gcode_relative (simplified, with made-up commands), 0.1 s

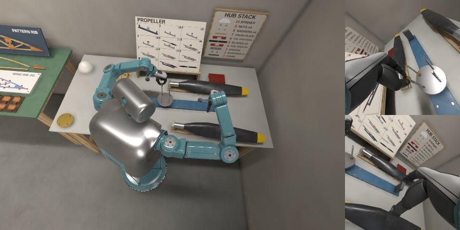R 452 -293 355, 0 0 -100, 97 26 0, 96, tips 15 -12 123, 21 106 124, 4 106 125. L 488 103 226, 0 0 -100, -71 71 0, 3, tips 16 -34 124, 16 -59 125, 7 -45 63. Base. Camera -152 -368 1199, 41 23 -88, 55 -83 4

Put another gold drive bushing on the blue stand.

T2 G91 G1 X0.1 Y-0.2 Z-4.2 A0.0 B0.0 C0.0 S0.0
